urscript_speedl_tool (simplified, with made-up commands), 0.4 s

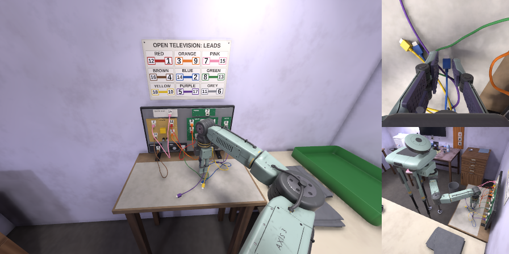R 60 506 511, -2 100 -1, -34 0 94, 22. Base. Head -3 27. Camera 559, 0 45 89, 100 0 0

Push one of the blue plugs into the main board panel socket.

speedl(in_tool([-0.001, 0.003, 0.005, 0.00, 0.00, 0.00]), a=5)
rq_move(254)
set_base([0.000, 0.000, 0.000])
set_head([0.00, 0.00])
